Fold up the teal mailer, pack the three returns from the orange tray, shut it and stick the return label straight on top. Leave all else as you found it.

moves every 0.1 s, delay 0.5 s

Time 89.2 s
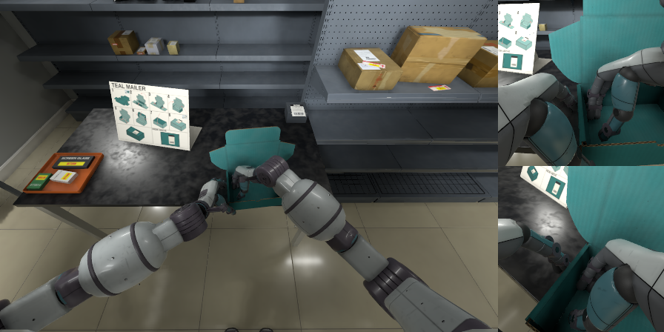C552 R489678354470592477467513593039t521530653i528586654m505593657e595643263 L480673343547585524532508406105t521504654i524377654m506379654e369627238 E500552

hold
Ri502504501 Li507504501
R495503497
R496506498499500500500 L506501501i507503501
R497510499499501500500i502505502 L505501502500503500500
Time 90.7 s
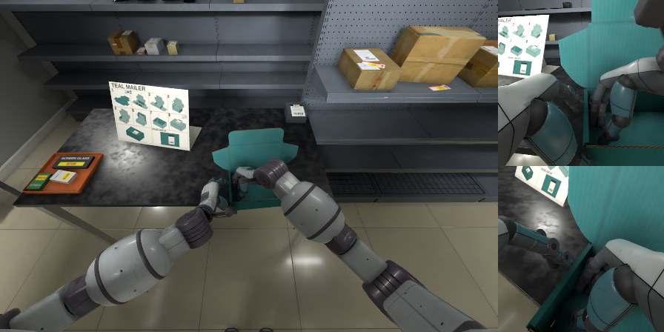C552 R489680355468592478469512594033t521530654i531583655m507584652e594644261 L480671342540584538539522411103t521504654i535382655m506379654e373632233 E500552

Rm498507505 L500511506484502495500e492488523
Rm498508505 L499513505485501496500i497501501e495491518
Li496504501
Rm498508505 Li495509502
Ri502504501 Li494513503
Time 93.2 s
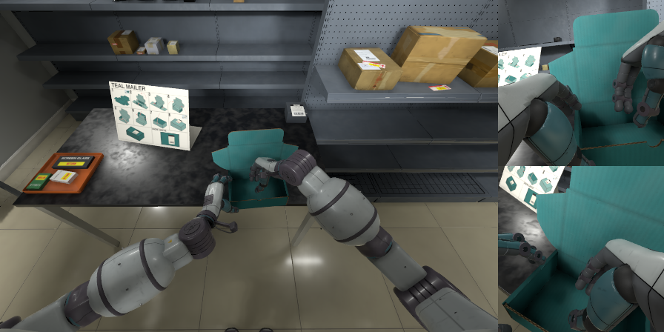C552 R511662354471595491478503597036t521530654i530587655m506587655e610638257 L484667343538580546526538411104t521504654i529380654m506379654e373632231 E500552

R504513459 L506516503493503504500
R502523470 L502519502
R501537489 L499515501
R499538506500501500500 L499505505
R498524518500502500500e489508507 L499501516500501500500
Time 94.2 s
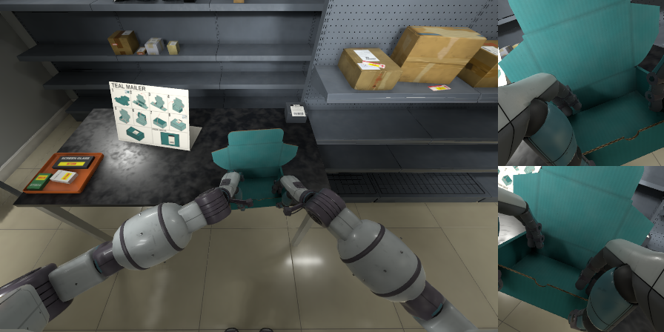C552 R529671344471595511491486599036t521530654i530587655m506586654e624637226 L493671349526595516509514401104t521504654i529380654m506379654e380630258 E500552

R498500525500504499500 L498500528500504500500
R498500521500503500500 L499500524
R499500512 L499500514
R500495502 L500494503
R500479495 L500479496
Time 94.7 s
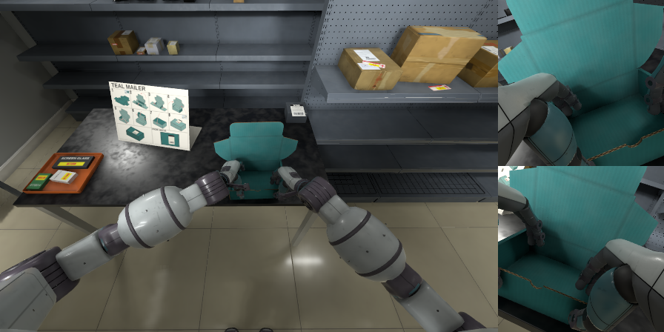C552 R528671357472595513497486599036t521530654i530587655m506586654e617640235 L492671364527595514503514401104t521504653i529380654m506379654e381626267 E500552

R500465491 L500466491e491490505
R499463485 L499463485
R499467480 L500468479500501500500
R500470475 L500470474
R500475476 L500475475
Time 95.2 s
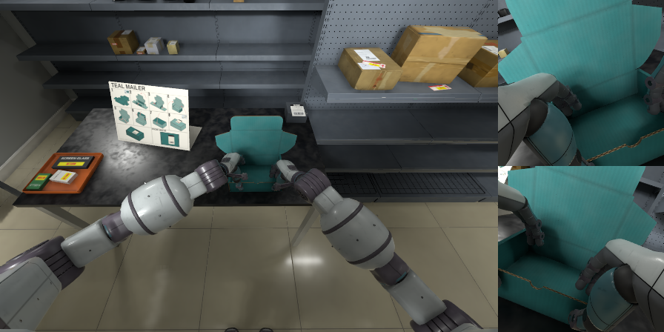C552 R528668362472595513500486599036t521530654i530587655m506586654e614641239 L492668370528595513501514401104t521505653i529380654m506379654e381624271 E500552

R500487485 L501486485
hold
R500501501
hold
hold
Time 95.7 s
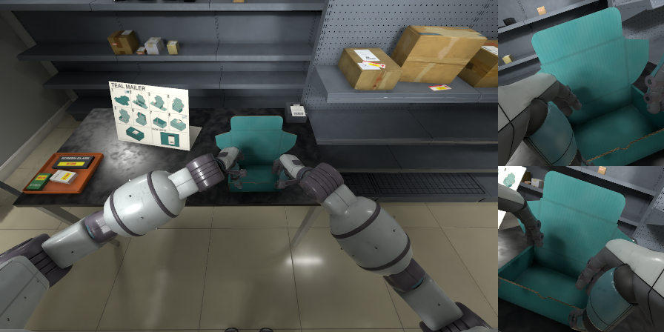C552 R528651352472595514500485599036t521530654i530587655m506586654e618639237 L492651360528595514500515401104t521505653i529380654m506379654e376620270 E500552

hold
R500499499 L500500498
R500499499
hold
L499500500
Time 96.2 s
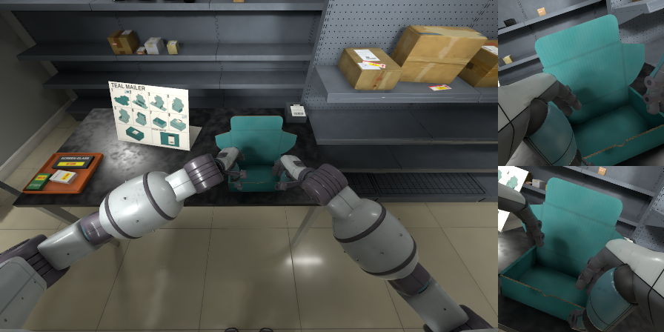C552 R528650350472595514500486599036t521530654i530587655m506586654e619639237 L492650359528595514500514401104t521505653i529380654m506379654e376620270 E500552

hold
hold
B500501500
B500504500
B500509500
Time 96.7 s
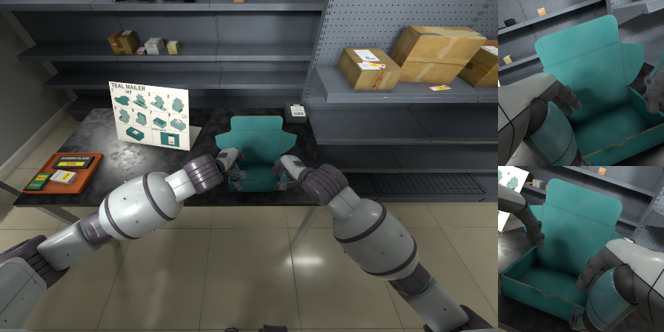C552 R528650350472595514500486599036t521530654i530587655m506586654e619639237 L492650358528595514500514401104t521505653i529380654m506379654e376620270 E500552

R498500500500500499500 B500514500
B500518500
R498500500 B500521500
B500525500
B500528500
B500531500
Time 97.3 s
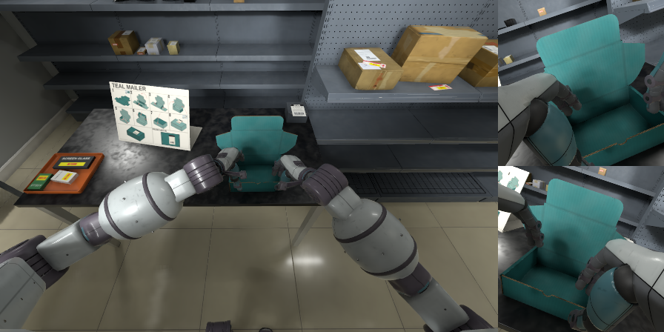C552 R528650350472595514500486599036t521530654i530587655m506586654e618639237 L491650358528595514500514401104t521505653i529380654m506379654e375620270 E500552

B500534500
B500536500
B500538500
B500539500
B500540500
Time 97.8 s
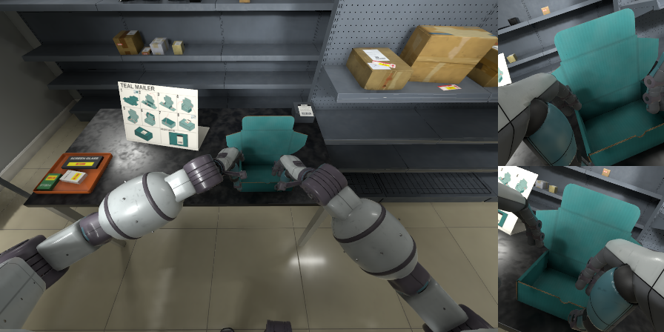C552 R528650350473595514500486599036t521530654i530587655m506586654e618639237 L492650358528595514500514401104t521505653i529380654m506379654e375620270 E500552

L500500500 B500540500
B500540500
B500539500
B500538500
B500537500
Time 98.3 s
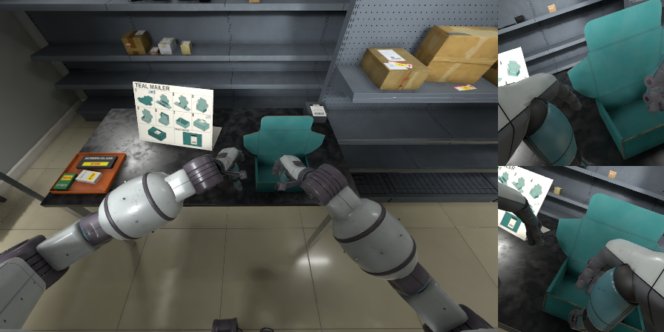C552 R528650350473595514500486599036t521530654i530587655m506586654e618639237 L492650358528595514500514401104t521505653i529380654m506379654e376620270 E500552

B500535500
B500532500
B500529500
B500526499
B500523499
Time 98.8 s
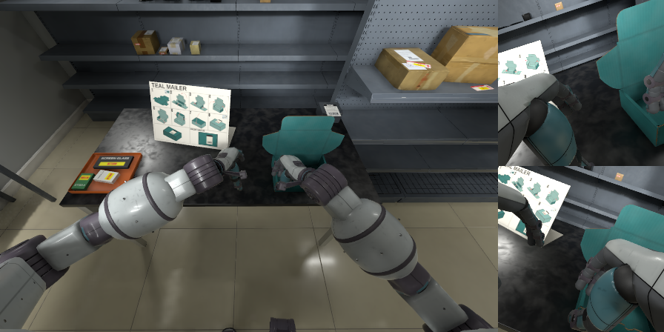C552 R528650350473595514500486599036t521530654i530587655m506586654e617639237 L492650358528595514500514401104t521505653i529380654m506379654e374620270 E500552

B500519500
B500515501
B500511500
B500507500
hold
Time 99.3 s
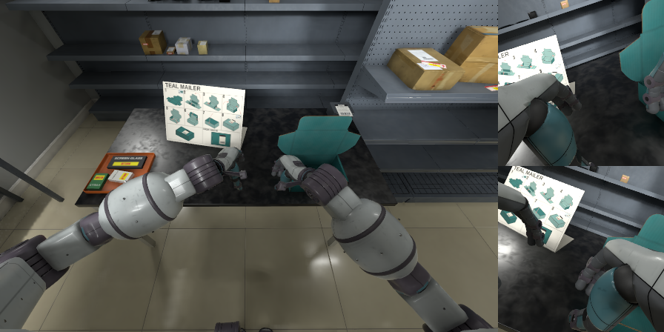C552 R528650350473595514500486599036t521530654i530587655m506586654e619639237 L492650358528595514500514401104t521505653i529380654m506379654e376620270 E500552

hold
hold
R521498495501499499500 L478502503499501502500t500495500i500504500m500503500
R540495490502498497500 L455504506499502503500t500492500i500508500m500506500
R551493486502497496500 L442504508499502504500t500490500i500510500m500509500e459467484
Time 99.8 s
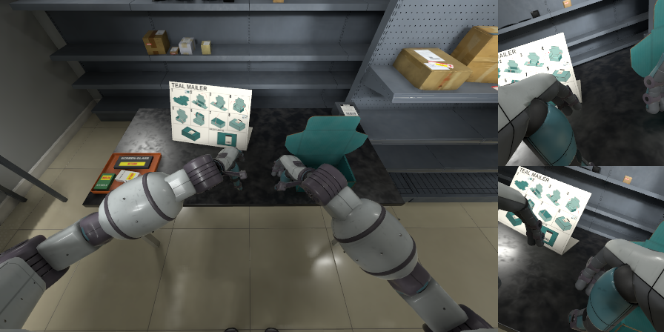C552 R528650350473595514500486599036t521530654i530587655m506586654e619639237 L492650358528595514500514401104t521505653i529380654m506379654e376620270 E500552

R551494485502497497500 L443505507498502504500t500490500i500510500m500510500e462466485
R552494487502497497500 L444504509498502504500t500489500i500510500m500511500e465466485
R551495488502497497500 L445504509498502504500t500494500m500511500e468467484
R551494488502497496500 L445504508499502504500t500495500i500506500m500505500e471467484
R551495487502497496500 L444505508499502504500t500496500m500504500
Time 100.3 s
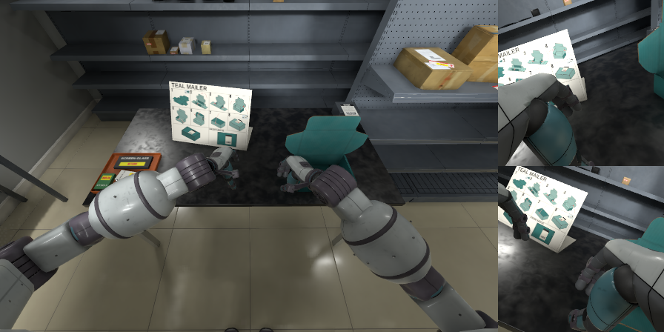C552 R536649348474596515498484599036t521530654i530587655m506586654e626634232 L483651359526596512498513401096t521500653i529384654m506382654e370616267 E500552

R549494487502497496500 L445505507498502504500t500491500i500506500
R548495488502498497500 L446505508498502504500t500500501i501501500m500501500
R546495489502498497500e524449475 L449504508498502504500t500497500i500503500m500502500
R545496489501498497500e512467470 L450505507499502504500t500502500i500499500m500501500
R545495489502497496500e500488463 L450505507499502504500
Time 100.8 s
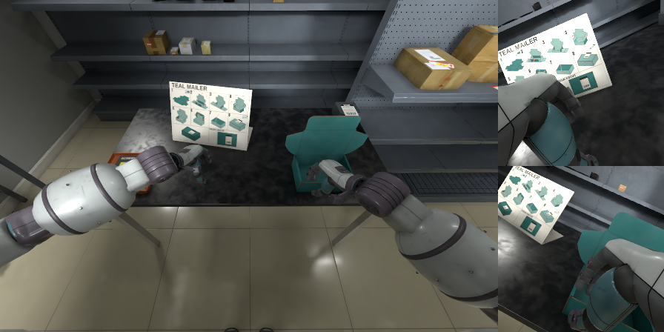C552 R565645341480596517491481598036t521530654i530587655m506586654e653606215 L451653364519598509493510401067t522486653i529399654m506398654e349595257 E500552

R548495487502497496500e493499459 L447505507498502504500
R550495487502498496500e497489463 L445504508498502504500
R551494488502498496500e503474470 L444503509499502505500
R551495488502497496500e505468475 L445507508499502505500
R551496488502497496500e504470475 L446509508498502504500
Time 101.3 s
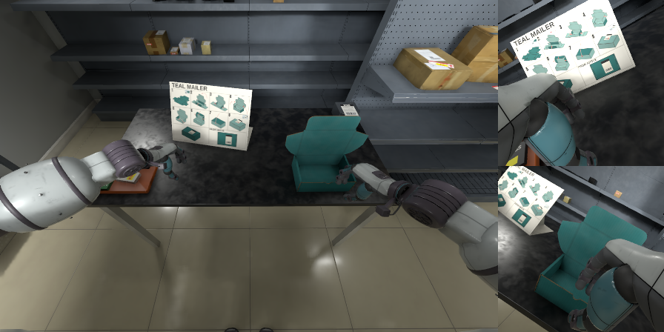C552 R587643335484597520485478596036t521530654i530587655m506586654e663587204 L426655367513599506489507401060t522482653i530402654m506401654e342584252 E500552

R551495487502498496500 L447513508498502503500
R550494487502498496500 L449518508499501503500
R538495491501498497500 L449523507500501503500
R519498496 L450525507499501503500
L462519506
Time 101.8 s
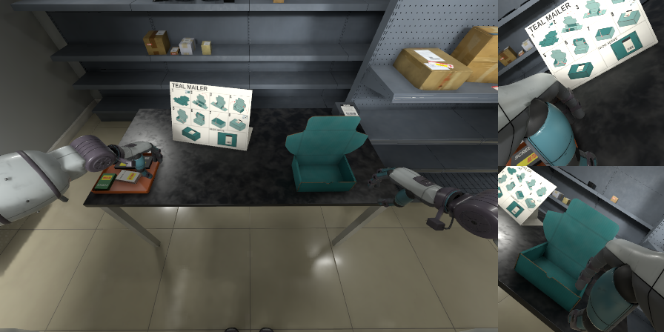C552 R613641329489597523479475594036t521530654i530587655m506586654e663578186 L398658371506600503485504401062t522483653i530401654m506401654e337574248 E500552

L482510503
L497502500501500501500
L501499499
hold
L500508500
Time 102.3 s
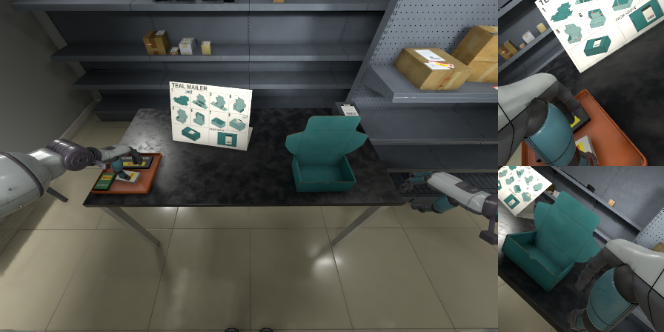C552 R633638324492596525474474593036t521530654i530587655m506586654e663568178 L369669375501600500482500402062t521483653i530401654m506401654e337573247 E500552

L499522500e504507506
L499528500499501500500
L499521501
L499516500
L500514499
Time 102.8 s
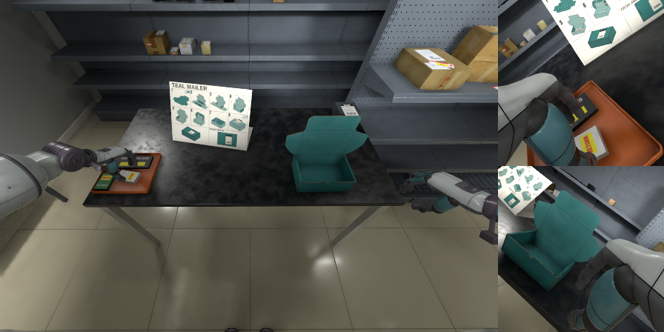C552 R633638324492597525474474593036t521530654i530587655m506586654e663568178 L366670375500600501482501402062t522483653i530401654m506401654e336573247 E500552

L500510500
hold
L500503500
hold
Lt500499500
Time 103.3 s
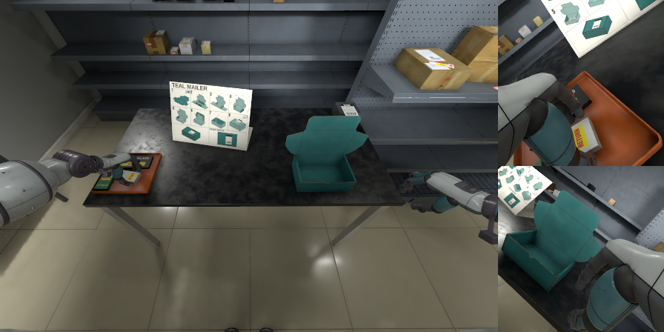C552 R633638324493597525474474593036t521530654i530587655m506586654e663568178 L366680375500600500481500402062t522483653i530401654m506401654e339577250 E500552

Lt500496500i500504500m500504500
Lt500495500i500505500m500505500
Li500505500m500505500
Lt500495500i500504500m500505500
L500503500501500500500t500495500i500504500m500505500
Li500504500m500505500
Lt500499500i500504500m500499500
